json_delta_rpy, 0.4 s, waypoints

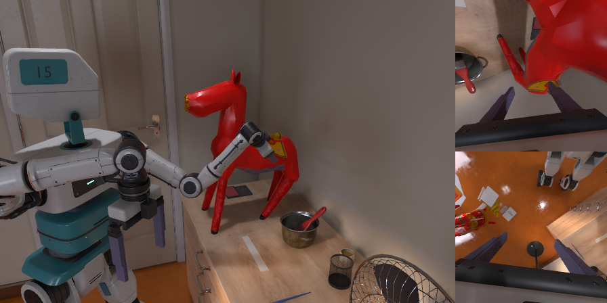R 516 -241 422, 0 0 -100, 0 100 0, 128. L 507 604 386, -4 81 -58, -75 36 55, 90. Camera 1031 -807 980, -42 83 -37, 89 45 -1

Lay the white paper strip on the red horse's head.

{"right": {"position": {"x": -0.1, "y": -0.3, "z": -0.1}}, "left": {"position": {"x": 21.2, "y": -87.6, "z": -131.8}, "rotation": {"roll": 13.7, "pitch": -8.1, "yaw": -6.3}, "grip": 0.64}}
